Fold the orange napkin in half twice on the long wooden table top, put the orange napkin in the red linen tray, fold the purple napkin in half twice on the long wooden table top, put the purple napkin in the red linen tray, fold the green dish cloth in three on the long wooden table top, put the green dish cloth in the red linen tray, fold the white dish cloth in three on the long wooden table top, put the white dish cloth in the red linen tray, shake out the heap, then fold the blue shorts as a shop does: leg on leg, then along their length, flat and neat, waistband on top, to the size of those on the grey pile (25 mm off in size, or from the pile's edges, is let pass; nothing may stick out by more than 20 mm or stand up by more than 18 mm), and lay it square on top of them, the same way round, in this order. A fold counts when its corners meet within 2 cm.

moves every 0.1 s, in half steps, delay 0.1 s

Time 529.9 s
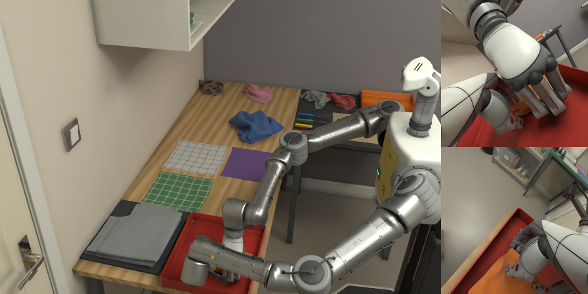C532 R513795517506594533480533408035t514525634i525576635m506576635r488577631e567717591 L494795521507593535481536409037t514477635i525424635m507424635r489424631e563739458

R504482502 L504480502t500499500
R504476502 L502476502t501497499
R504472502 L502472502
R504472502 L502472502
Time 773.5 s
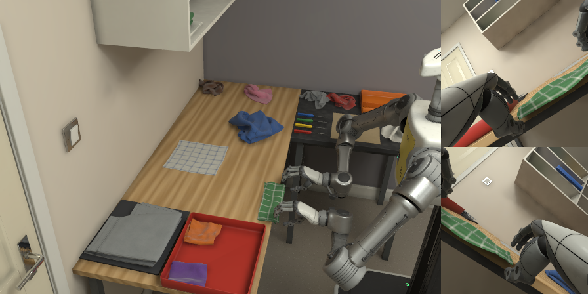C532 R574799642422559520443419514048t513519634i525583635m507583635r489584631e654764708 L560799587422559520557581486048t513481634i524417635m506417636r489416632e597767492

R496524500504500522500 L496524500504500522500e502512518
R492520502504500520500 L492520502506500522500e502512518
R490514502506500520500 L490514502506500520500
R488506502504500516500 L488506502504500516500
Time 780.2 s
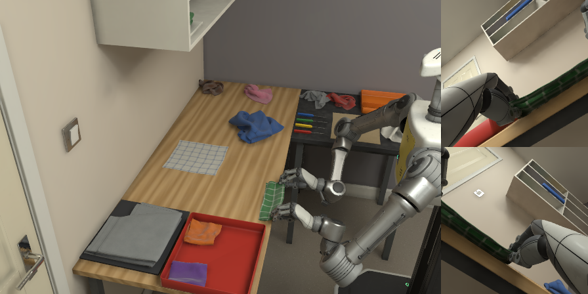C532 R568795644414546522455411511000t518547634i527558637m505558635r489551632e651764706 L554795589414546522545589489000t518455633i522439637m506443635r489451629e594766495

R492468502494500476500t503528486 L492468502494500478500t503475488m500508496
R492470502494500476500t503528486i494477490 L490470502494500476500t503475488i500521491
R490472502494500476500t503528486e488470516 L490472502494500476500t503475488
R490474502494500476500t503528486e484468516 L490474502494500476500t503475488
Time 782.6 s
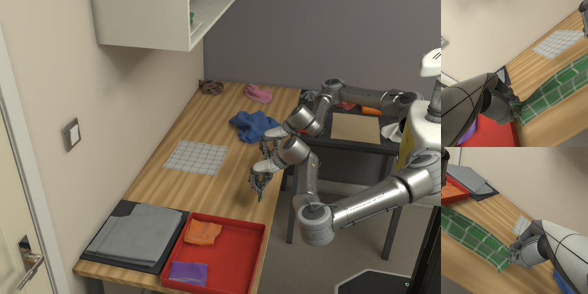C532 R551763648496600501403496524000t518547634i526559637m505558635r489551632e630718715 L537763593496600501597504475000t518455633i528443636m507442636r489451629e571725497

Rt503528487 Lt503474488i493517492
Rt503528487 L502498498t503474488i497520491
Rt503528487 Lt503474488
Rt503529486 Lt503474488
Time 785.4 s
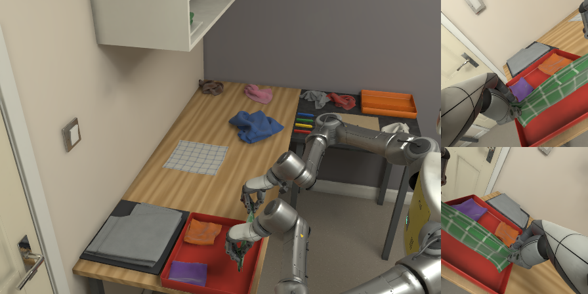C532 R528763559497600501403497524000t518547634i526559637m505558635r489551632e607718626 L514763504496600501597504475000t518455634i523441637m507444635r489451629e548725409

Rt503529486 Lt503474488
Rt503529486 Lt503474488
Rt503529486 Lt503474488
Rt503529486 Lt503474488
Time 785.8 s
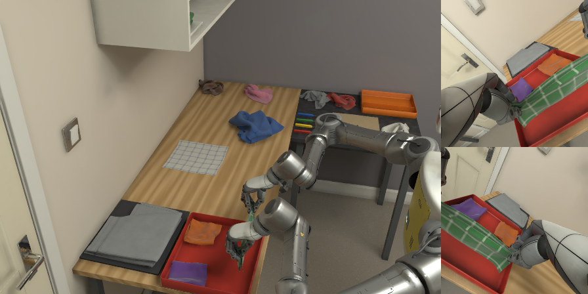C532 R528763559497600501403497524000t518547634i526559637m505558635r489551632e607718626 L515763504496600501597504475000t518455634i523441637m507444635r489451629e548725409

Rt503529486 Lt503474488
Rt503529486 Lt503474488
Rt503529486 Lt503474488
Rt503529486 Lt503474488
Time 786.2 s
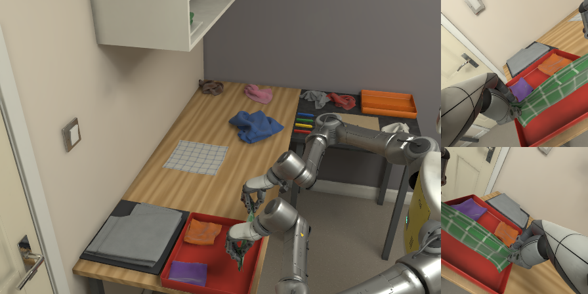C532 R529763559497600501403497524000t518547634i526559637m505558635r489551632e607718626 L515763505496600501597504475000t518455634i523441637m507444635r489451629e548725409

Rt503529486 Lt503474488
R498498500t503529486 L498498500t503474488
R490498502t503529486 L492498500t503474488
R482498502500500502500t503529486 L482498502500500502500t503474488
R476500502t503529486 L476500504t503474488
R472500504502500504500t503529486 L472502504502500502500t503474488
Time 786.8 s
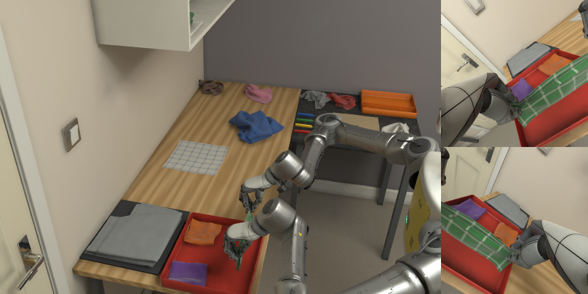C532 R526763560496600501403496524000t518547634i526559637m505558635r489551632e606718625 L512763505496600501597504475000t518455634i523441637m507444635r489451629e547725410

R468502506t503529486 L470502504502500504500t503474488
R468502506500500504500t503529486 L468502504t503474488
R468504506500500504500t503529486 L468502506500500504500t503474488
R470504506t503529486 L468504504t503474488
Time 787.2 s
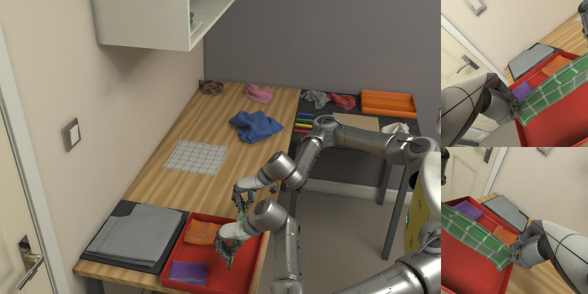C532 R518764561494600501403494524000t518547634i526559637m505558635r489551632e603719623 L505764506494600502597506475000t518455634i523441637m507444635r489451629e547725411

R470504506502500504500t503529486 L468506504502500504500t503474488
R470504504t503529486 L468506504502498504500t503474488
R470506504500500504500t503529486e488502488 L470506504t503474488
R468508506500500506500t503529486 L468506506500500504500t503474488
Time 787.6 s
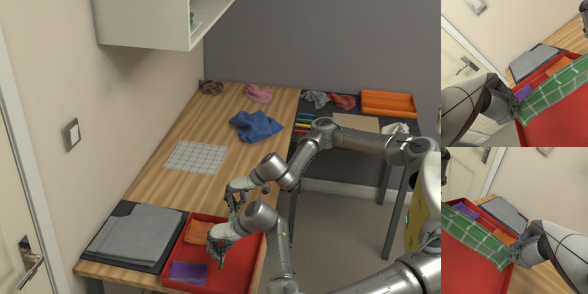C532 R511765562493600502403492524000t518547634i526559637m505558635r489551632e601720621 L497766508492600502597508476000t518455634i523441637m507444635r489451629e546726413

R466510510t503529486 L466508508502500506500t503474488e496500514
R466512510502500504500t503529486 L466510508t503474488
R466514508502500504500t503529486 L466512508502500504500t503474488
R468516508500500504500t503529486 L468516506502500504500t503474488
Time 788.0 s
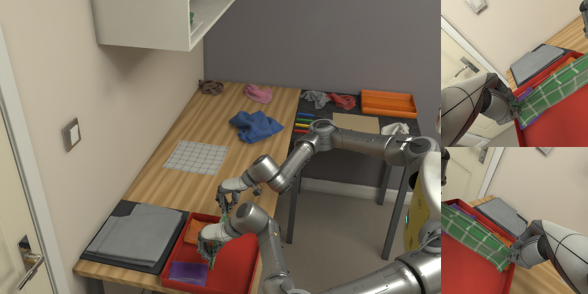C532 R503768564490599503403490524000t518547634i526559637m505558635r489551632e599722618 L489768509490599502597510476000t518455634i523441637m507444635r489451629e546726416

R472518508500502506500t503529486 L472518506500500506500t503474488
R480520506t503529486 L480520504500500506500t503474488
R488522504502500506500t503529486 L488522502502500506500t503474488
R496526502502500510500t503529486 L496526502504500508500t503474488
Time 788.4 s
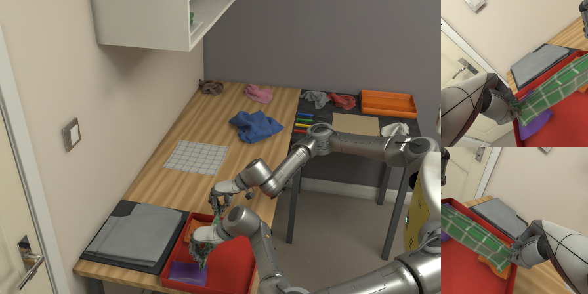C532 R497772566487599503404487525000t518547634i526559637m505558635r489551632e598725616 L484772511487599503596513476000t518455634i523441637m507444635r489451629e546729419

R500532500502500512500t503529486 L500532500504500512500t503474488
R504534498504500512500t503529486e510530498 L504534498502500514500t503474488
R510532498504500512500t503529486 L508532496502500512500t503474488
R516526496502500512500t503529486 L516526496504500512500t503474488
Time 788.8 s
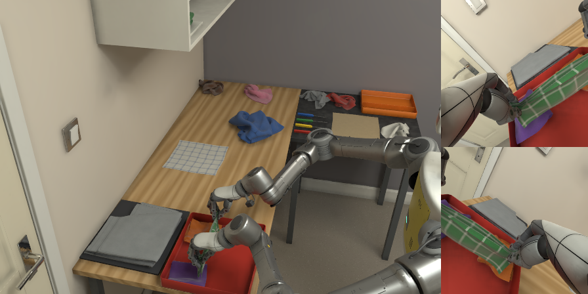C532 R497779566480598506405479524000t518547634i526559637m505558635r489551632e600731616 L483779511479598505595521476000t518455634i523441637m507443635r489451629e549736418

R522522494502500512500t503529486 L524522494504500510500t503474488
R524516494502500510500t503529486 L524514494502500508500t503474488e510518490
R522510496502500506500t503529486 L520510494502500506500t503474488e506510492
R512504498t503529486 L512504496t503474488
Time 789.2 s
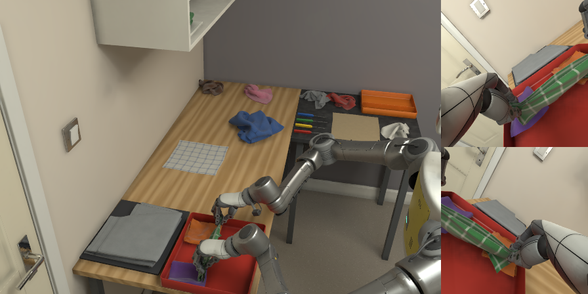C532 R501784565472596507407471524000t518547634i526559637m505558635r489551632e604737617 L487783510473596507593528477000t518455634i523441637m507443635r489451629e551740415

Rt503529486 L504502498500500502500t503474488
Rt503529486 Lt503474488
Rt503529486 Lt503474488
Rt503529486 Lt503474488
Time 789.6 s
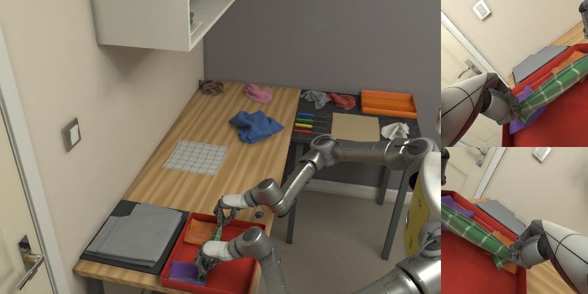C532 R501784565472596507407471524000t518547634i526559637m505558635r489551632e604737617 L488784510471596507593529477000t518455634i523441637m507443635r489451629e551741414

R504498500t503529486 L504498498t503474488
R506498500500500502500t503529486 L506498498t503474488
R510498498t503529486 L510498498500500502500t503474488
R514500496502500504500t503529486 L514498496500500504500t503474488
R516500496502500506500t503529486 L516500494502500506500t503474488
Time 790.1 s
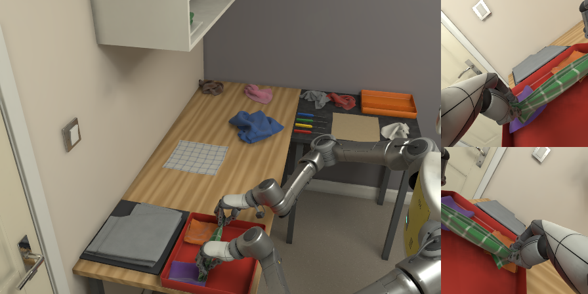C532 R503784564471595507408470523000t518547634i526559637m505558635r489551632e605738617 L489784510471595507592530477000t518455634i523441637m507443635r489451629e552742414

R520500496502500506500t503529486 L518500494502500506500t503474488
R522502496500500506500t503529486 L522502496502500506500t503474488
R522504496500500506500t503529486 L522504496t503474488
R520504496502500504500t503529486 L520506494500500504500t503474488
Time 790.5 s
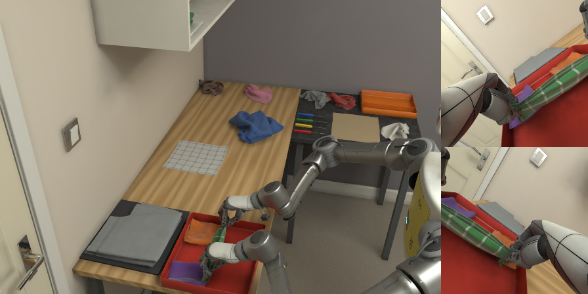C532 R506785564467594508409466523000t518547634i526559637m505558635r489551632e608741619 L493785509467594509591534477000t518455634i523441637m507443635r489451629e554744412

R518506496502500504500t503529486e506504502 L518506494500500504500t503474488
R516508496t503529486 L518508496500500504500t503474488
R514506496500500502500t503529486 L512506498t503474488
R510506498t503529486 L510504498502500502500t503474488
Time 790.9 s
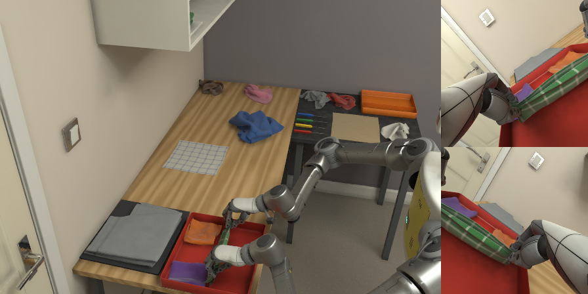C532 R509786563464593509410463523000t518547634i526559637m505557635r489551632e610742619 L496786508464593509590537477000t518455634i523441637m507443635r489451629e555747410

Rt503529486 Lt503474488
Rt503529486 Lt503474488
Rt503529486 Lt503474488
Rt503529486 Lt503474488
Rt503529486 Lt503474488
R506500500t503529486 L504500498t503474488
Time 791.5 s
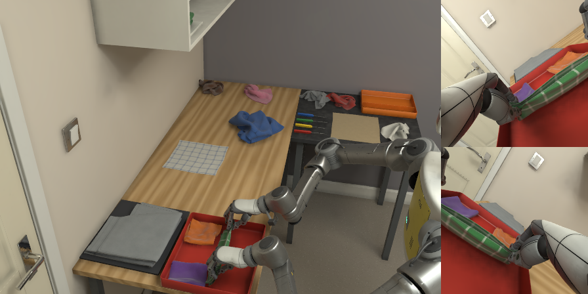C532 R510787562464593509410463523000t518547634i526559637m505557635r489551632e610743619 L496787508464593509590537478000t518455634i523441637m507443635r489451629e556747410

R508502498502500502500t503529486 L506502498t503474488
R510506498t503529486 L510506496500500502500t503474488
R512508498t503529486 L512508496t503474488
R512510498500500502500t503529486 L512510496500500502500t503474488
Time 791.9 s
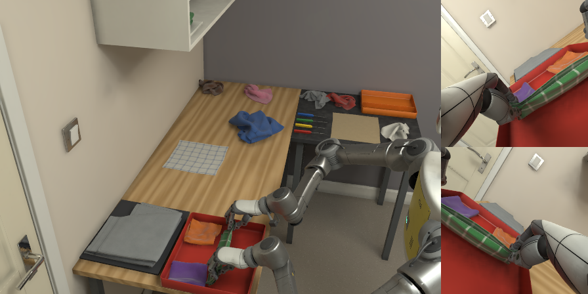C532 R511788562463593510410462522000t518547634i526559637m505557635r489551632e611744619 L498788507463593509590538478000t518455634i523441637m507443635r489451629e557749409

R512510498t503529486 L512512498t503474488
R512512496t503529486 L512514496t503474488e502504500
R512514496t503529486 L512514496t503474488
R510514498498500496500t503529486 L510512496498500498500t503474488
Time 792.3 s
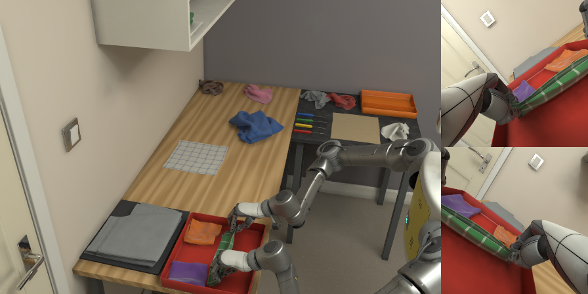C532 R514791562462592510411461522000t518547634i526559637m505557635r489551632e613746619 L500791507463592509589539478000t518455634i523441637m507443635r489451629e558750409

R508514498t503529486 L508514498498500496500t503474488
R506512500500500496500t503529486 L506514498500500494500t503474488
R506512500500500496500t503529486 L506512498t503474488
R504508498500500496500t503529486 L504506498498500498500t503474488
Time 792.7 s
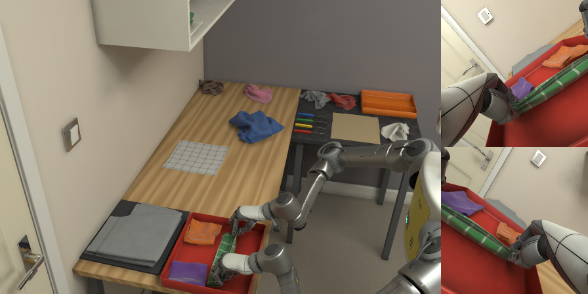C532 R515794561465593509409464523000t518547634i526559637m505558635r489551632e613747619 L501794507466594509591535477000t518455634i523441637m507443635r489451629e558751409

R504506498t503529486 L504506498498500498500t503474488
Rt503529486 Lt503474488
R502500500t503529486 Lt503474488
Rt503529486 Lt503474488
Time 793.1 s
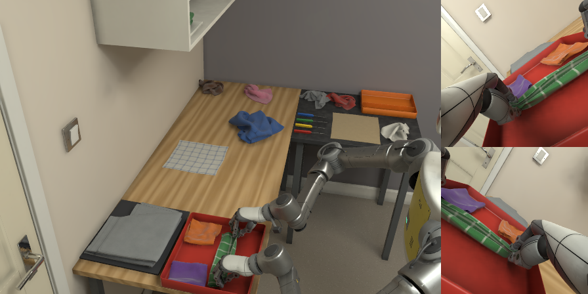C532 R515796561467594509409465523000t518547634i526559637m505558635r489551632e613748619 L502796506467594508591534477000t518455634i523441637m507444635r489451629e558751409

Rt503529486 Lt503474488
R502498500498500498500t503528487i494477490m501492496 Lt503474488m499508496r500499500
R504498500498500496500t502518492i496485494m501497498r500505500 L502498500500500496500t501483493i500513495m499503498r500494501
R506496500498500494500t499498498i498503499m501507500r500516501 L504498498498500492500t499501498i502498498m500492499r500487502
R506496498498500492500t497484500i499513500m500514501r500518500e490486500 L506496498498500492500t498514501i502488499m500485500r500483501
R506496498498500492500t497481500i499513498m500514500r500512499e488484500 L508496498498500492500t497517501i500487499m500485500r500488500
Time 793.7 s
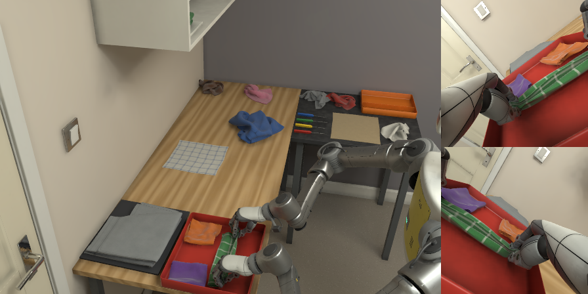C532 R516796561470595507408469523000t518546633i526561637m507561635r489561632e612746619 L502796506470595507592531477000t518456633i525439636m506439634r489441631e558750409

R506496498498500492500t497483501i499511498m500509500r500508499 L506496498498500492500i500488500r500489501
R506498498498500492500t499493500i499504499m500503500 L506498500498500492500t499506500i500496500m500497500r500493501
R506496498498500492500t500499500 L506496500498500492500t500501500
R506496498498500492500i500499500m500499500 L508496500498500492500i500501500
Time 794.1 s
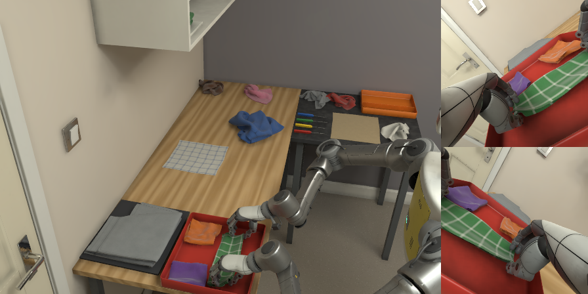C532 R517796561476597506406475524029t515528634i525573635m507573635r489572631e611744620 L503795506476597506594525477029t515472634i525427635m506427635r489428631e557749409

R506496500500500492500i500499500 L506496498498500492500t500499500m500501500
R506496500500500492500 L506496498498500492500
hold
hold
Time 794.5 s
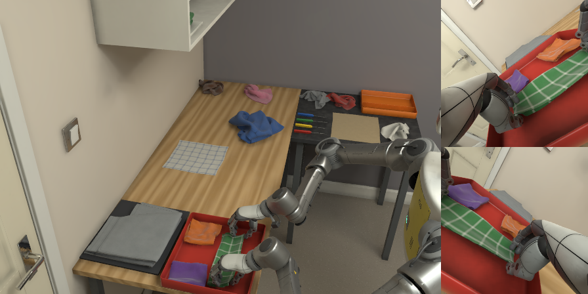C532 R518795561481598505405480524027t515529634i525572635m507572635r489573631e610742620 L505795506481598505595519476027t515471634i525428635m506428635r489427631e556747409

R502498498
hold
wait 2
R506498498498500496500 L506498498500500496500
R512498498498500494500 L512498498498500494500
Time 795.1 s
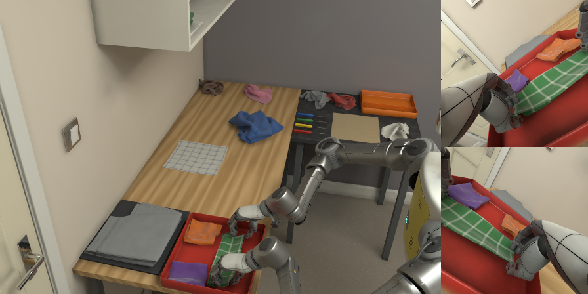C532 R519795560482598505405482524027t515529634i525572635m507572635r489573631e610742620 L505795506482598505595518476027t515471634i525428635m506428635r489427631e556747409

R516496496498500490500 L516496496498500492500e494486500
R520494494498500488500 L520496496496500488500
R518490496498500488500 L518492494496500488500
R516488496496500488500 L516486496498500488500
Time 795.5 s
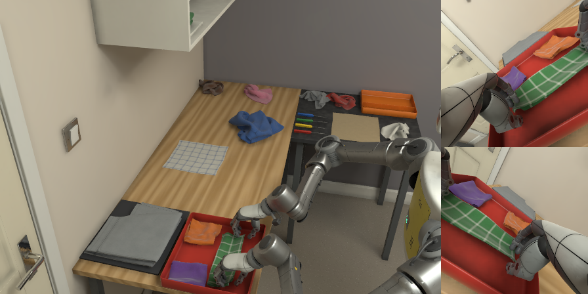C532 R522794560490599503404489524027t515529634i525572635m507572635r489573631e610740620 L509795505490599502596510476027t515471634i525428635m506428635r489427631e555745409

R514480496496500488500 L512478496498500488500
R510472498498500490500 L510472498498500490500
R506468500500500494500 L506470498498500494500
R502470498 L504470500
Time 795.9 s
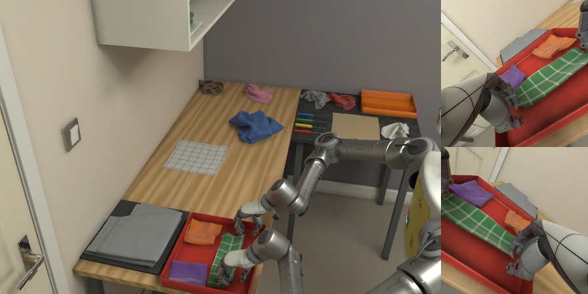C532 R525790559496600501403496524027t515529634i525572635m507572635r489573631e609736621 L511790504497600501597504476027t515471634i525428635m506428635r489427631e553741409

R500474500500500498500 L502472500498500498500
R500472500 L500474500
R500470500500500498500e490478502 L498472500500500498500
R500472500e488476500 L498470500
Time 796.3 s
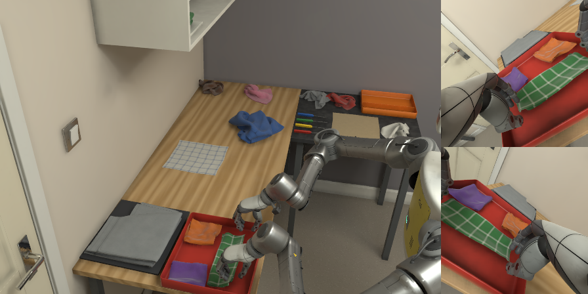C532 R524784559498600501403498524027t515529634i525572635m507572635r489573631e607732622 L511784504498600500597502476027t515471634i525428635m506428635r489427631e552738409

R496472500500500498500 L496470500
R494472500 L496472500498500498500
R494472502 L494472502
R492472502500500498500 L492472502e490478506
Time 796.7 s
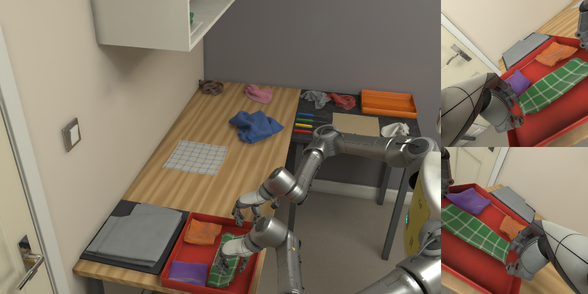C532 R523779559499600501403499524027t515529634i525572635m507572635r489573631e606728622 L509779504499600500597501476027t515471634i525428635m506428635r489427631e550735410

R490472502 L490474502
R490476502 L490476502500500498500
R492480502 L492480502
R494486502 L494486502
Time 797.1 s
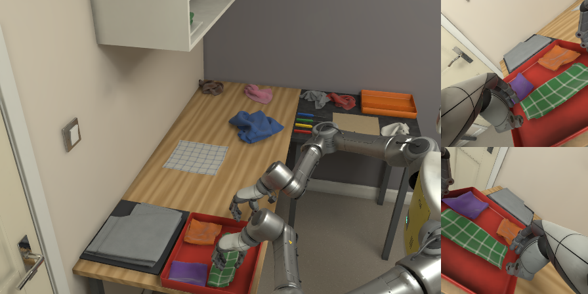C532 R521774560500600500403500524027t515529634i525572635m507572635r489573631e604725622 L507774505500600500597500476027t515471634i525428635m506428635r489427631e549731411

R498492500
hold
L502498500
R502498500
hold
B500496500
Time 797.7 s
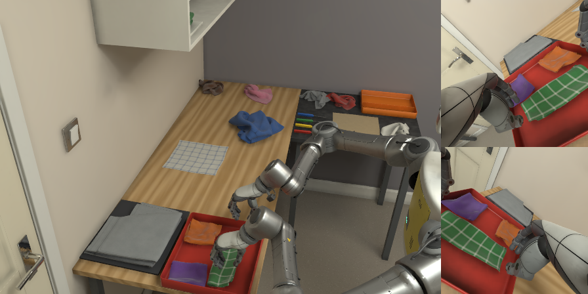C532 R520773560500600500403499524027t515529634i525572635m507572635r489573631e604725622 L506773505500600500597500476027t515471634i525428635m506428635r489427631e548730411

B501489500
B502481500
R504500506498500500500 B503473500
B503466500
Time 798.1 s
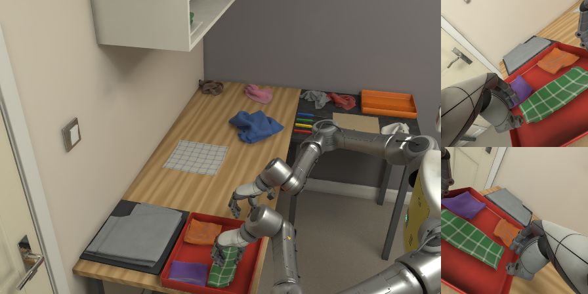C532 R521773565500600501403499524027t515529634i525572635m507572635r489573631e605725629 L507773510500600500597500476027t515471634i525428635m506428635r489427631e550730418

B504459501
B505452501
R502498500 B505447500
B505442500
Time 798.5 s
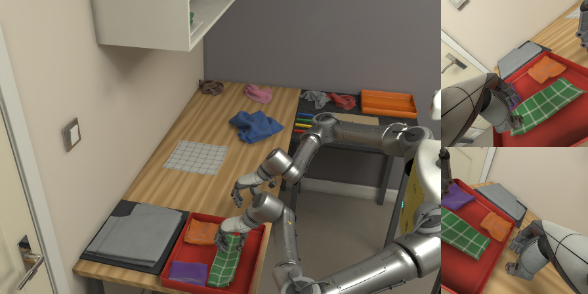C532 R524773583500600500403500524027t515529634i525572635m507572635r489573631e608725649 L510773528500600500597500476027t515471634i525428635m506428635r489427631e553730438

B506437500
B507433501
B507430501
B507428501
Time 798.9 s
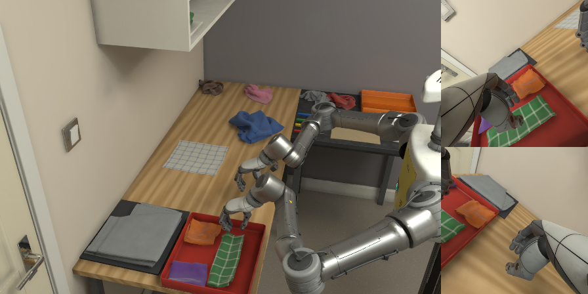C532 R528773610500600500403500524027t515529634i525572635m507572635r489573631e612725676 L514773555500600500597500476027t515471634i525428635m506428635r489427631e557730465

B507427500
B507427500
B506428500
B506429501
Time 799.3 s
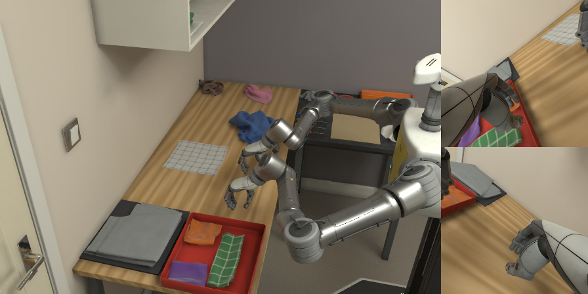C532 R533773641500600500403500524027t515529634i525572635m507572635r489573631e617725707 L519773586500600500597500476027t515471634i525428635m506428635r489427631e562730496

B507432501
B507436500
B506440500
B505445501
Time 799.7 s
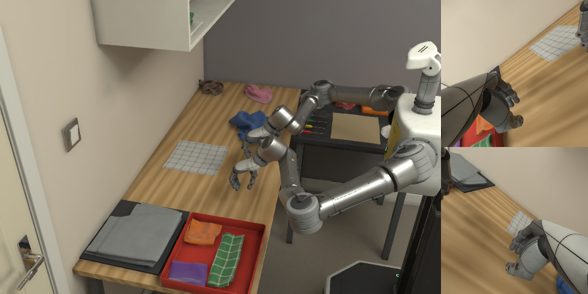C532 R537773669500600500403500524027t515529634i525572635m507572635r489573631e621725734 L524773614500600500597500476027t515471634i525428635m506428635r489427631e567730523

B504450500
B504457500
B503464500
B503471500
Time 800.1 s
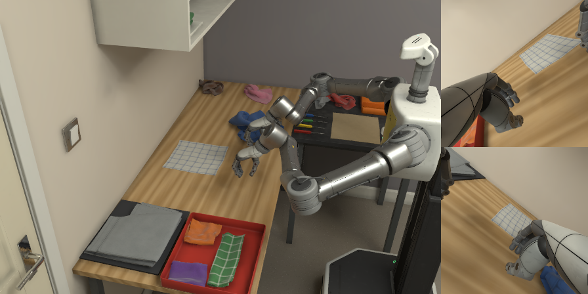C532 R541773689500600500403500524027t515529634i525572635m507572635r489573631e624725753 L527773634500600499597500476027t515471634i525428635m506428635r489427631e570730541

B502479500
B501487501
L502498496
hold
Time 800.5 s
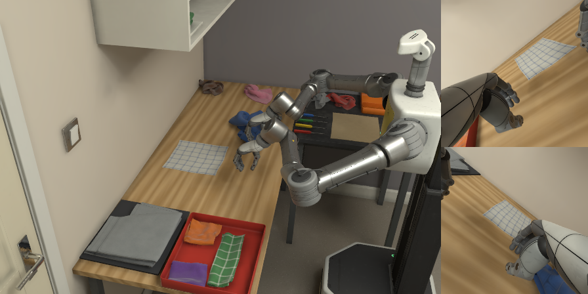C532 R542773697500600500403500524027t515529634i525572635m507572635r489573631e625725759 L528773642500600499597500477027t515471634i525428635m506428635r489427631e571730547

hold
hold
hold
hold
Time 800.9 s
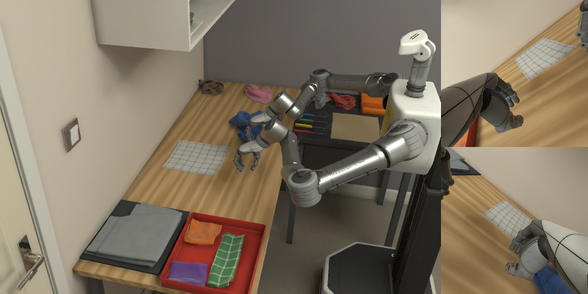C532 R542773696500600500403500523027t515529634i525572635m507572635r489573631e625725759 L528773641500600500597500477027t515471634i525428635m506428635r489427631e571730547

hold
hold
R494498504t500498500i500503500m500503500r500503500 L494498506t500502500i500498500m500498500r500498500
R484498510498500500500t499495500i500506500m500506500r500506500 L486498516502500500500t499506500i500495500m500494500r500495500
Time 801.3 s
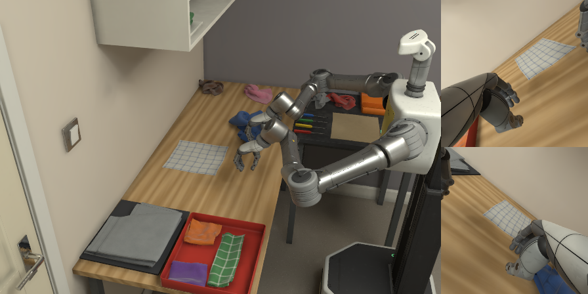C532 R541773696500600500403500524028t515528634i525573635m507573635r489573631e625725759 L528773642500600500597500477028t515471634i525427635m506428635r489427631e571730548

R472500516496500502500 L476500526504500500500i500495500r500495500
R464502522496500502500 L468502532504500500500
R456504526496500502500 L464504538504500500500
R452504528496500504500t500499500 L460504540506500500500
